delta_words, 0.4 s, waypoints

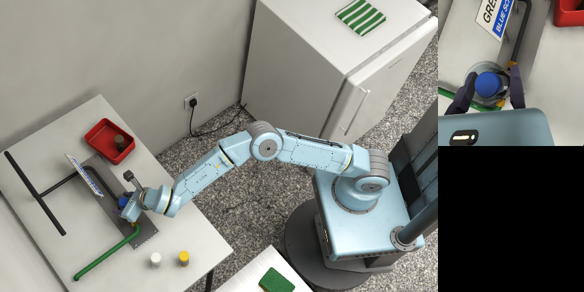R -218 1479 634, -71 62 34, 43 0 90, 54. Base. Camera 1583, 4 87 49, 100 -5 0

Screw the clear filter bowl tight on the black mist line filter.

R right 5 up 1 near 2 tipaway 1 cw 13 close 9
